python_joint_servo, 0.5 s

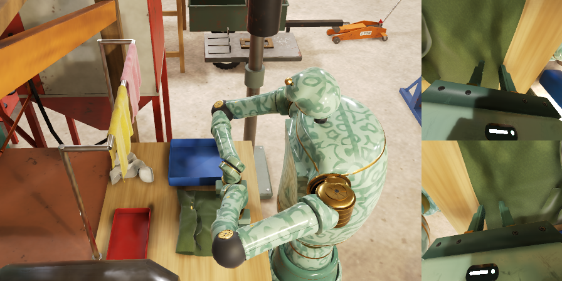R joints 75 19 -95 118 101 -109 45, 323 -30 13, 0 0 -100, 100 0 0, 32. L joints 96 29 -116 127 96 -82 35, 321 101 13, -1 0 -100, -100 0 1, 32. Torso joints 331. Base. Camera 403 972 1235, -1 -75 -66, -100 1 0
right.servo_j([1.315, 0.340, -1.651, 2.067, 1.771, -1.901, 0.782])
right.gripper.move(0.032)
left.servo_j([1.672, 0.500, -2.029, 2.217, 1.677, -1.432, 0.616])
left.gripper.move(0.032)
torso.move(0.331)
base.move(0.000, 0.000, 0.000)

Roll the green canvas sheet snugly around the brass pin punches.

right.servo_j([1.311, 0.341, -1.649, 2.056, 1.767, -1.898, 0.769])
right.gripper.move(0.022)
left.servo_j([1.668, 0.500, -2.030, 2.207, 1.673, -1.430, 0.608])
left.gripper.move(0.022)
